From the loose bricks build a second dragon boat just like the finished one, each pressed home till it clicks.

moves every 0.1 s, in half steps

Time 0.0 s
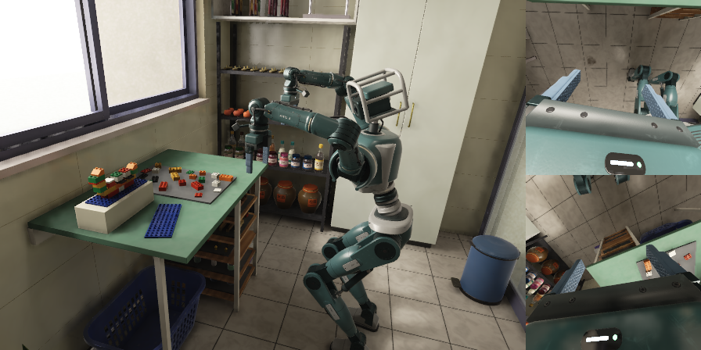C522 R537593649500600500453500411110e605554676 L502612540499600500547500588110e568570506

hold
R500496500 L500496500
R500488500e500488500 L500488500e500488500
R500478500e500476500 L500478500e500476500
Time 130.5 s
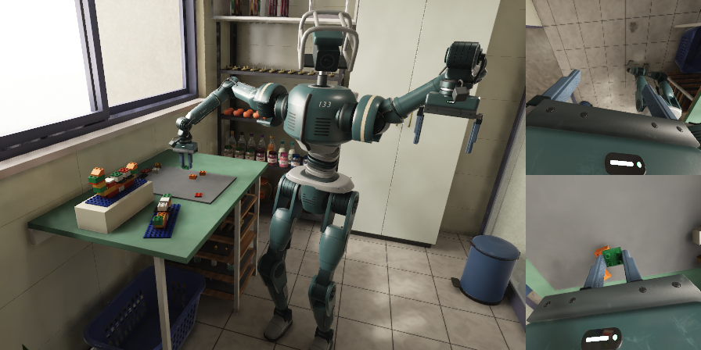C522 R412654643500600500404499527031e466561677 L617562456500600499417500556110e658520519

R497490377498486499500
R497488377500488500500
R497488377500488500500
R499490378500488500500
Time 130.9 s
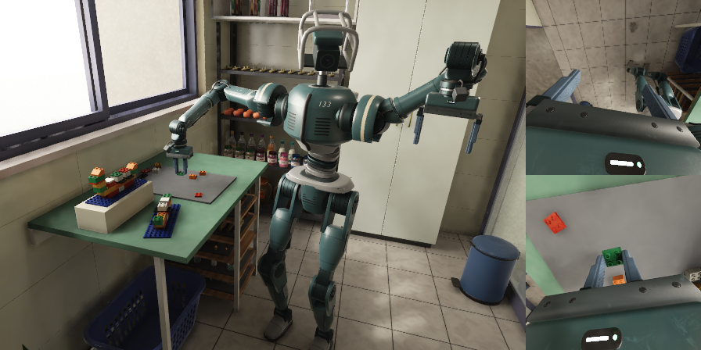C522 R412652616500600500402500517031e454564668 L617563456500600499417500556110e658520519

R497490377500488500500
R497488377498488499500
R497488377498488499500
R497488377499488502500
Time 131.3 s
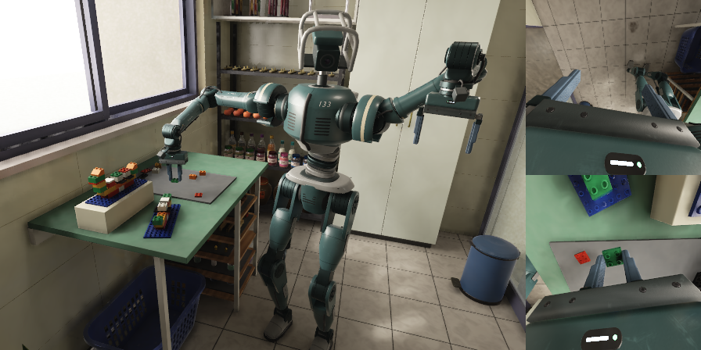C522 R411649590501600500400501509031e443570653 L617562456500600499417500556110e658520519

R496488376499486502500
R497488377500486500500e461516399
R497490377500488500500
R496492376499488502500
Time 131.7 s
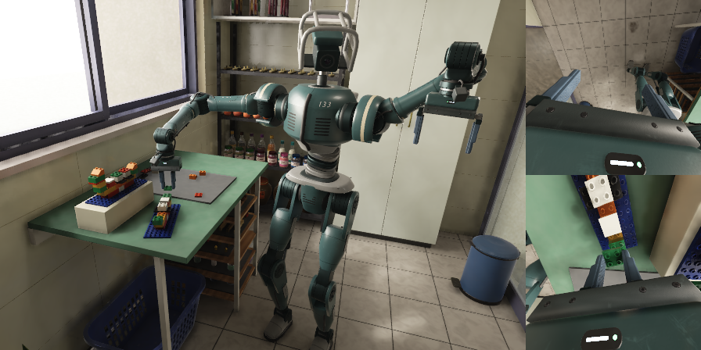C522 R411647563500600500400500499031e435574632 L617563456500600499417500556110e658520519

R498500384499488502500
R498512410499492502500
R499522443500494500500
R499520474
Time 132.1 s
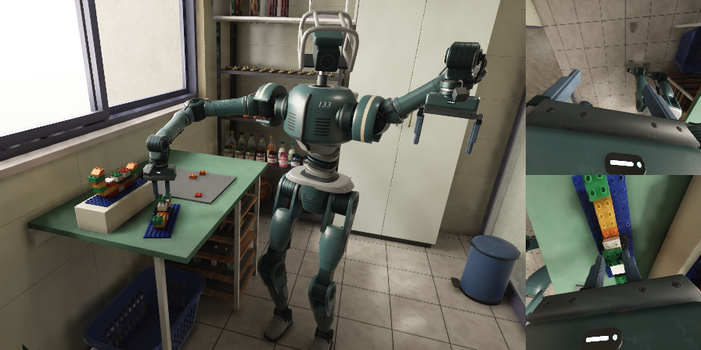C522 R411649544500600500400500493031e433577613 L617563456500600499417500556110e658520519

R498512492
hold
hold
hold
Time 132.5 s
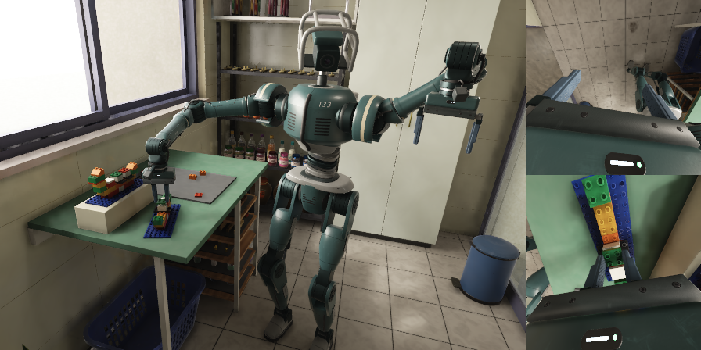C522 R410650543500600500400500492031e433578612 L617563456500600499417500556110e658520519

R502504501
R503506502
R503510502
R500512500
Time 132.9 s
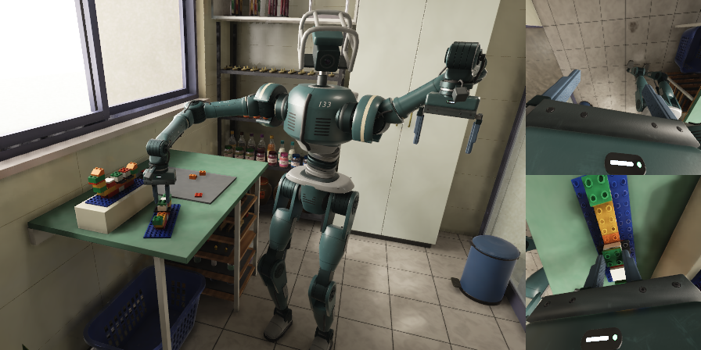C522 R411652543500600500400500492031e433579612 L617562456500600499417500556110e658520519

R500512500
R500516500
R502522501
R501526503
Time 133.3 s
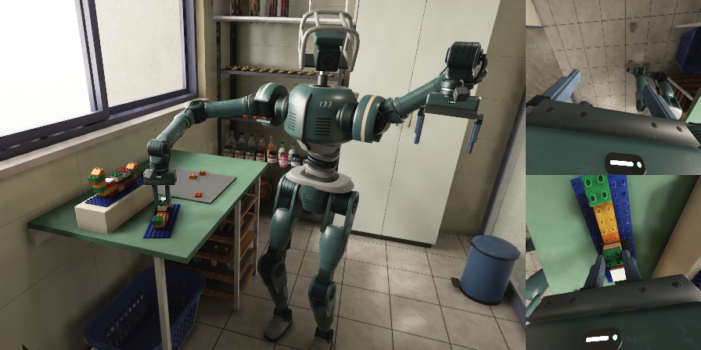C522 R411652543499600500400499492031e433579612 L618563457499600499417500556110e658520519

hold
R502526504502500497500
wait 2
R502512501
R502498501
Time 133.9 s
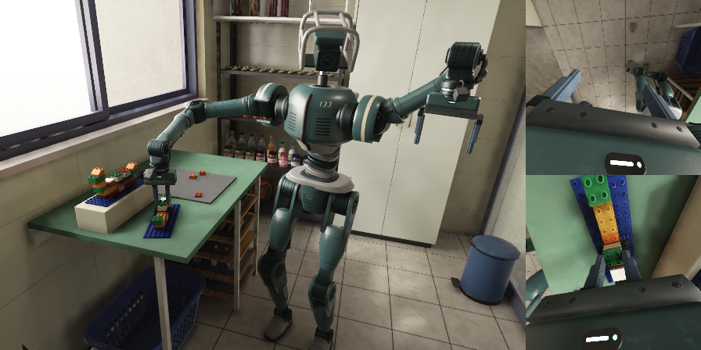C522 R411652543499600500400499493031e433579612 L618563457500600499417500556110e658520519

R500496500501498498500
hold
hold
hold
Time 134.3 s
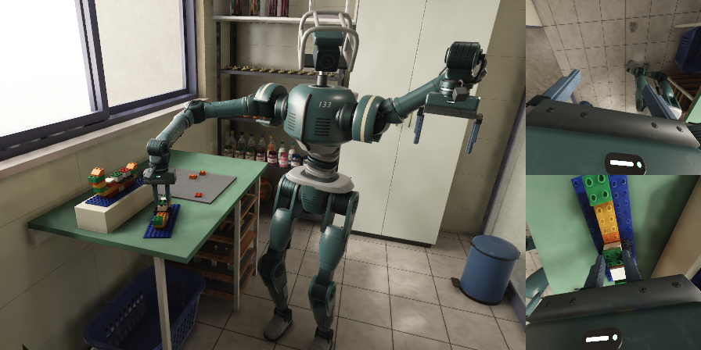C522 R411651543500600500400500492031e433579612 L617562456500600499417500556110e658520519

hold
R498500499
hold
R500504500
R500510500
R500512500
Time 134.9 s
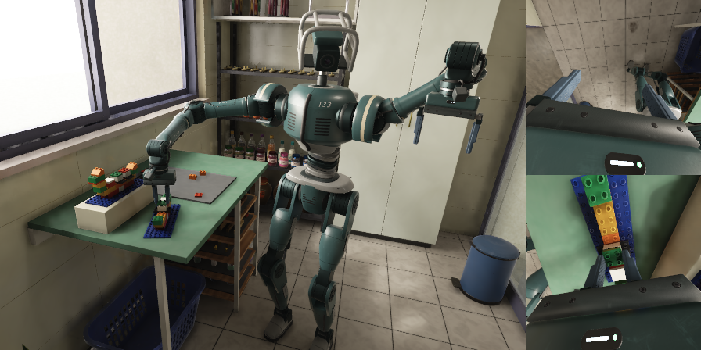C522 R411652543500600500400500492031e433579611 L617562456500600499417500556110e658520519

R500512500
R501518503
R501522503501500498500
hold
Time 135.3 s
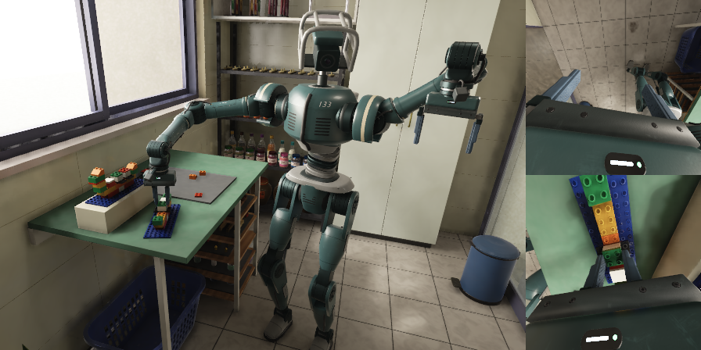C522 R411653543500600500400500492031e433579611 L618562457500600499417500556110e658520519

hold
hold
R502508501
R500502500500500500511
R500500500
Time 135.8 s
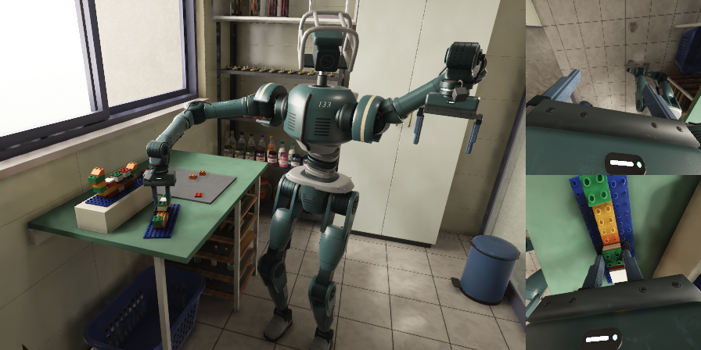C522 R411653543500600500400500492039e433579611 L617563456500600499417500556110e658520519

hold
hold
R501496503500502500500
R501478517500510500500
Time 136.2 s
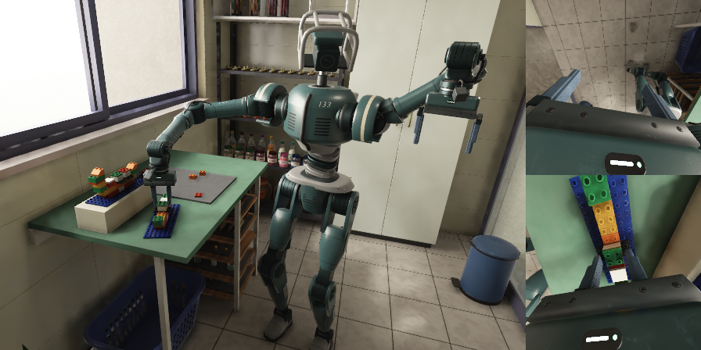C522 R411652543500600500400500493042e433579612 L617562456500600499417500556110e658520519

R501462538500520500508
R501470575500540500500
R501490606501556498509
R502506620501564498500
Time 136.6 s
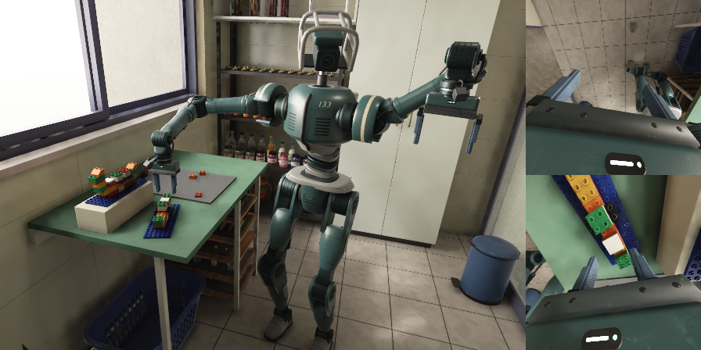C522 R411647561500600500403500525057e434576627 L617562456500600499417500556110e658520519

R502510620500564500506
R501512618500564500500
R499512618501564498506
R492514617501566498500
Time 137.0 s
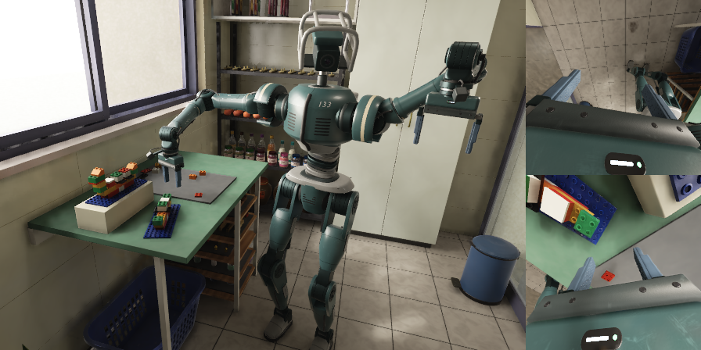C522 R411650586500600500426500567069e440572648 L617562456500600499417500556110e658520519

R485512615502566501504
R474512613502564501500
R464512609501564498500
R447514603500564500500
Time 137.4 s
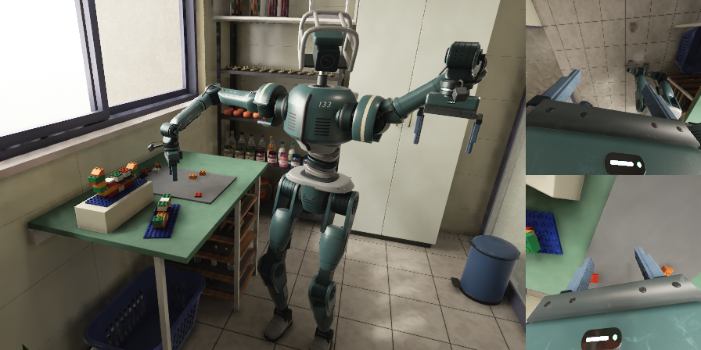C522 R404652610500600500466500594073e448567661 L617562456500600499417500556110e658520519

R431514599502564501500e509500512
R416516592502564501500e493510496
R411520582502560501500
R427528563502544501500
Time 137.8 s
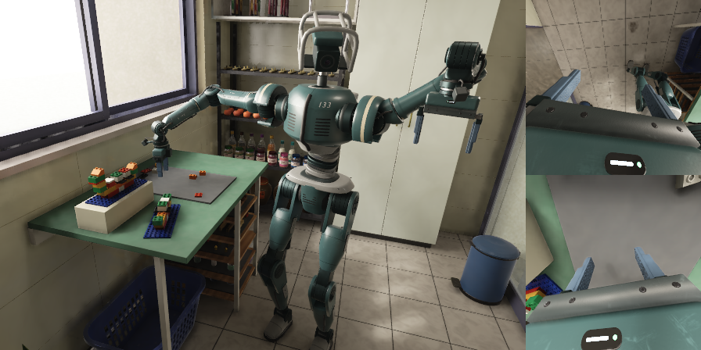C522 R387656629500600500511500599073e447568660 L617562457500600499417500556110e658521519

R454534542502528501500
R477524519501514503500
hold
hold
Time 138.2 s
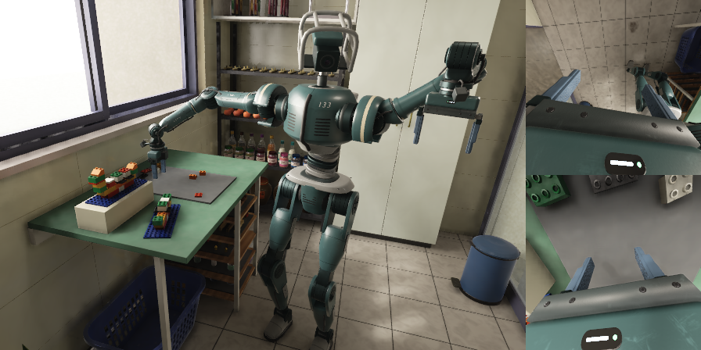C522 R383661633500600500520500598073e445570656 L617562456500600499417500556110e658521519

hold
hold
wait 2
B500499500
B500498500
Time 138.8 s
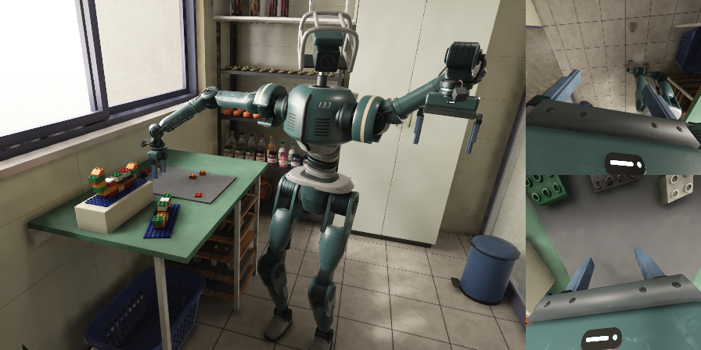C522 R383660633499600500520500598073e445570656 L617563457500600499417500556110e658521519

B501496500
B501495500
B501494500
B501494500
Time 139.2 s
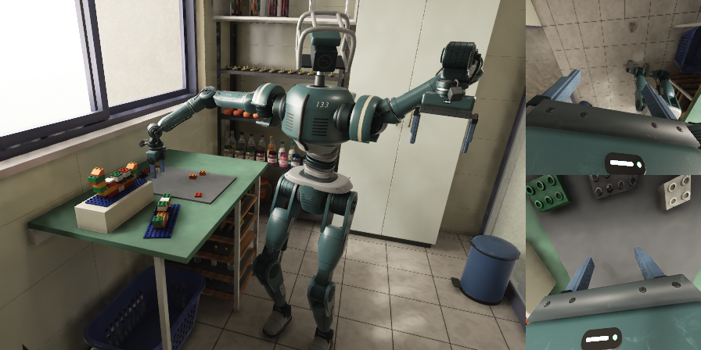C522 R381661633499600500519500598073e443570657 L615563457500600499417500556110e656521520

B501493500
B501492500
B501491500
B501491500
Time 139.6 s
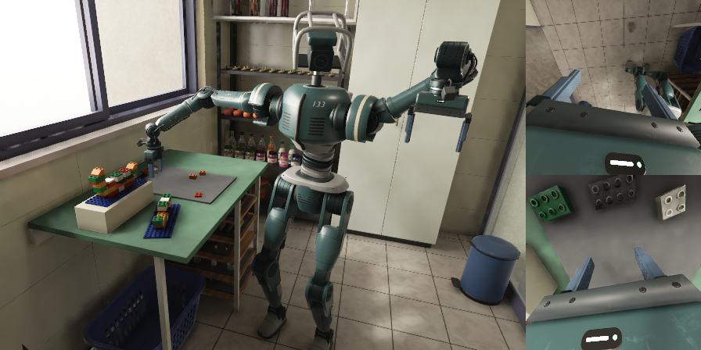C522 R378660635499600500519500598073e440570658 L612563459500600499417500556110e653521521

B502490500
B502489500
B502489500
B501489500
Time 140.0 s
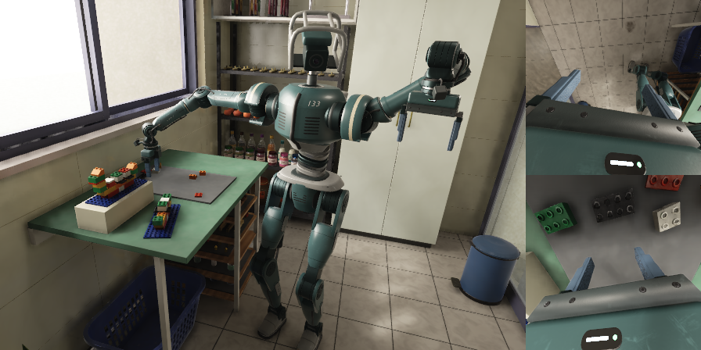C522 R374661637499600500519500598073e436570660 L608563461500600499417500556110e649521523

B502490501
B502490501
B502490500
B501490500
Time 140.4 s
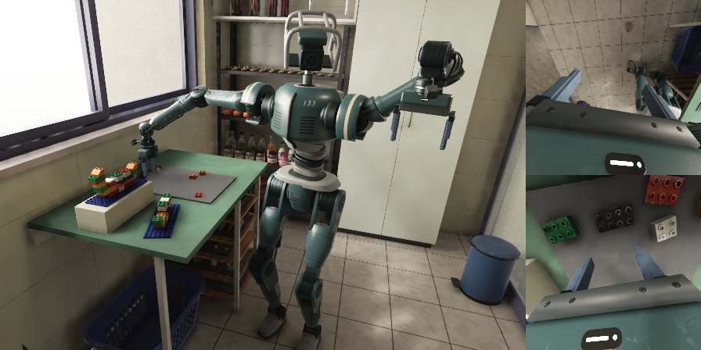C522 R369661638499600500519500598073e431570662 L604563463500600499417500556110e645521525

B501491500
B501491500
B501492500
B501493500
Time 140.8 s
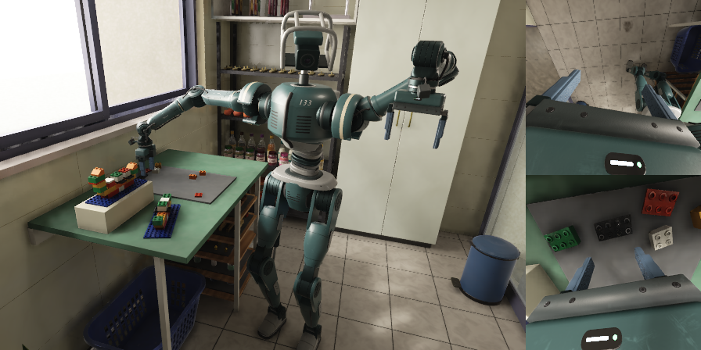C522 R366661640499600500519500598073e428570663 L601562465500600499417500556110e641521527

B501494500
B501495500
B501496500
hold
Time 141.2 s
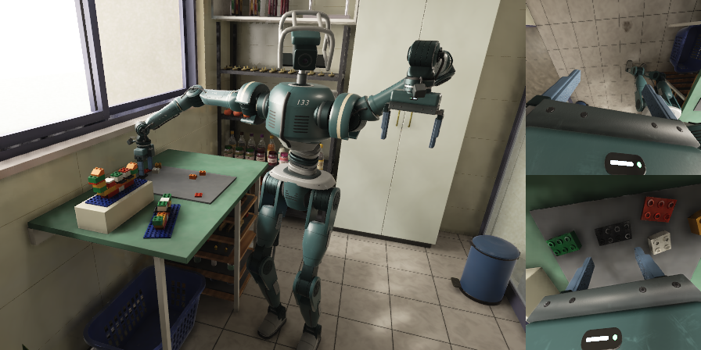C522 R364661641499600500519500598073e426570664 L599562465500600499417500556110e639521528

B500498500
hold
hold
hold
hold
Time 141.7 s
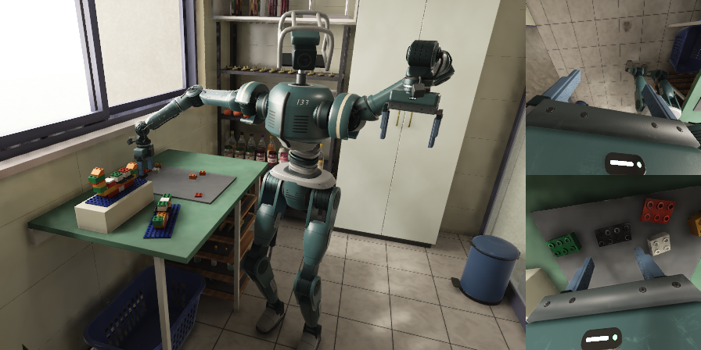C522 R364661641499600500519500598073e426570665 L598562466500600499417500556110e639521528

hold
hold
hold
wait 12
R484500507
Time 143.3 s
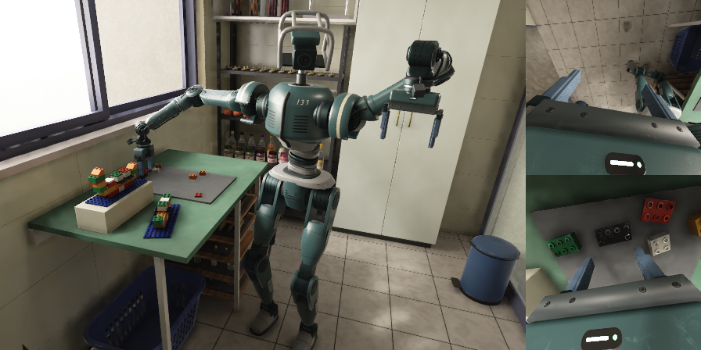C522 R363660641499600500519500598073e426570665 L599563466500600499417500556110e639521528

R471500513
R466502514
R471502513
R483500509
